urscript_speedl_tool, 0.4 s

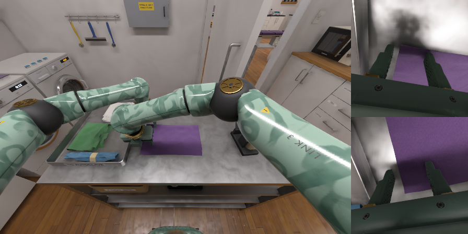R -138 456 288, 5 98 20, 100 -5 0, 53. L -136 457 398, 4 100 -6, 100 -4 1, 52. Base. Head 0 45. Camera 478, 0 71 71, 100 0 0

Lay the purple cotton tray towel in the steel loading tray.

speedl(in_tool([-0.003, -0.001, 0.008, 0.00, 0.00, 0.00]), a=5) # right
rq_move(132) # right
speedl(in_tool([0.002, 0.000, 0.010, 0.00, 0.00, 0.00]), a=5) # left
rq_move(134) # left
set_base([0.000, 0.000, 0.000])
set_head([0.00, 0.00])
